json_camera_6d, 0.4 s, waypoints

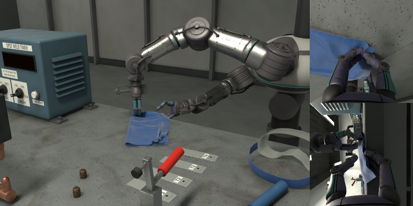R 13 31 1134, -88 15 -45, -2 93 36, 13, tips 0 -12 96, 8 11 97, -8 15 96. L -61 35 1101, 2 94 33, -17 -32 93, 0, tips 0 8 96, 8 -2 97, -8 -2 96. Camera 1272, -2 -94 -33
{"right": {"position": [0.013, 0.031, 1.134], "rotation": [-0.471, -0.326, 0.819, -0.019, 0.933, 0.360], "gripper": 0.013, "thumb": [0.000, -0.012, 0.096], "index": [0.008, 0.011, 0.097], "middle": [-0.008, 0.015, 0.096]}, "left": {"position": [-0.061, 0.035, 1.101], "rotation": [-0.985, 0.074, -0.156, -0.172, -0.322, 0.931], "gripper": 0.000, "thumb": [0.000, 0.008, 0.096], "index": [0.008, -0.002, 0.097], "middle": [-0.008, -0.002, 0.096]}}

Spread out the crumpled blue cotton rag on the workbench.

{"right": {"position": [0.010, 0.029, 1.129], "rotation": [-0.494, -0.320, 0.808, -0.004, 0.931, 0.366], "gripper": 0.000, "thumb": [0.000, -0.004, 0.096], "index": [0.008, 0.003, 0.097], "middle": [-0.008, 0.012, 0.096]}, "left": {"position": [-0.062, 0.035, 1.101], "rotation": [-0.986, 0.071, -0.149, -0.164, -0.323, 0.932], "gripper": 0.000, "thumb": [0.000, -0.006, 0.088], "index": [0.008, 0.009, 0.091], "middle": [-0.008, 0.009, 0.091]}}
